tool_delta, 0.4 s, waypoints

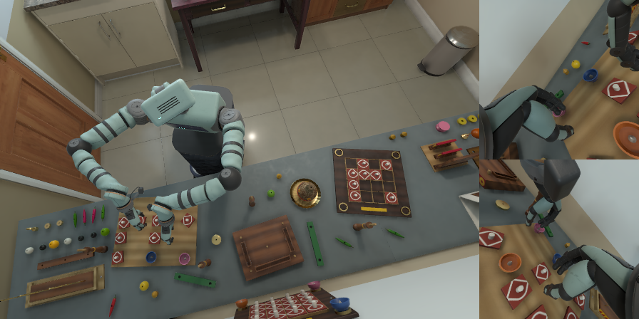R -511 1035 99, 0 100 0, 27 0 -96, 29, tips 13 19 105, 20 60 106, 6 60 106. L -380 1055 41, -1 100 0, 6 0 100, 29, tips 12 -19 105, 20 -60 106, 5 -60 106. Base. Camera 1182, -6 94 35, 100 7 0

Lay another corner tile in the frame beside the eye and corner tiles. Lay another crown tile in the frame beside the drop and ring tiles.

R485567585500500479501t500500500i500500500m500500500 L538615557500499522501t500500500i500500500m500500500 B500500500
